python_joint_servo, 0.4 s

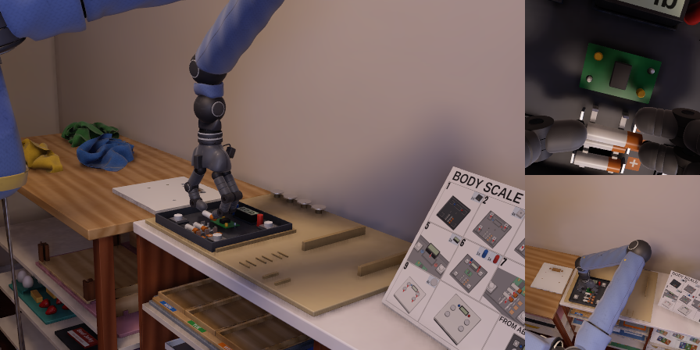R joints 106 17 -129 113 -54 1 -100, 648 -45 57, 1 -2 -100, 19 -98 2, 38, tips 0 -31 159, 15 26 159, -15 32 161. Torso joints 805. Base. Camera -240 -1405 588, 59 77 -26, 80 -61 2
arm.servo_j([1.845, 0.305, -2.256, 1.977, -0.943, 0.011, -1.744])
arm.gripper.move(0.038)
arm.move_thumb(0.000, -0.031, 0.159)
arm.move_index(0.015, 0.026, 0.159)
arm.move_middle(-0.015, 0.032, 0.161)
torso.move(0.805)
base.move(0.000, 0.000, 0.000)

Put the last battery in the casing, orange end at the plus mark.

arm.servo_j([1.794, 0.310, -2.215, 1.986, -0.994, -0.085, -1.737])
arm.gripper.move(0.023)
arm.move_thumb(0.000, -0.027, 0.157)
arm.move_middle(-0.015, 0.027, 0.159)
